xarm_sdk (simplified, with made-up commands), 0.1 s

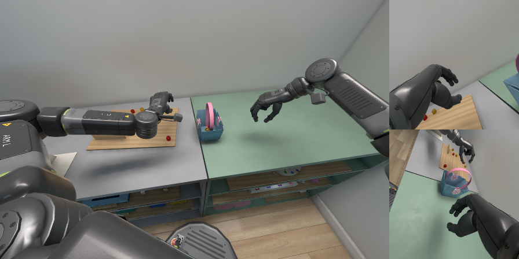R 570 -71 141, 0 0 -100, -2 100 0, 22, tips 15 28 125, 24 65 125, 6 65 125, -10 40 66, -21 39 60. L 521 332 143, 68 9 -73, -67 -32 -66, 30, tips 15 -24 124, 24 -69 126, 7 -69 125, -10 -40 66, -21 -39 60. Base. Head 22 44. Camera 95 32 509, 63 27 -73, 37 -93 -2
right.set_servo_cartesian([569.8, -71.5, 141.1, 179.9, 0.1, -178.9])
right.set_gripper_position(195)
right.move_thumb(14.8, 28.2, 124.6)
right.move_index(24.0, 65.0, 125.2)
right.move_middle(6.2, 65.4, 125.3)
right.move_ring(-9.6, 40.2, 65.8)
right.move_little(-21.1, 39.4, 59.6)
left.set_servo_cartesian([521.3, 332.1, 142.9, -137.7, -8.9, -72.3])
left.set_gripper_position(266)
left.move_thumb(14.9, -24.3, 124.4)
left.move_index(23.5, -69.3, 125.5)
left.move_middle(6.5, -69.3, 125.2)
left.move_ring(-9.6, -40.3, 66.0)
left.move_little(-21.0, -38.9, 59.7)
base.move(0.0, 0.0, 0.0)
head.move(21.7, 43.8)

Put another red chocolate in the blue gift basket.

right.set_servo_cartesian([569.7, -71.7, 141.1, 179.9, 0.1, -178.9])
right.set_gripper_position(194)
right.move_thumb(14.9, 28.5, 124.6)
right.move_index(23.9, 64.7, 125.1)
right.move_middle(5.9, 65.3, 125.3)
right.move_ring(-9.7, 40.4, 65.4)
right.move_little(-21.7, 39.4, 59.1)
left.set_servo_cartesian([521.7, 390.9, 133.2, -143.9, -7.3, -71.9])
left.set_gripper_position(264)
left.move_thumb(15.5, -24.5, 124.4)
left.move_ring(-9.7, -40.3, 66.0)
left.move_little(-21.3, -39.4, 59.5)
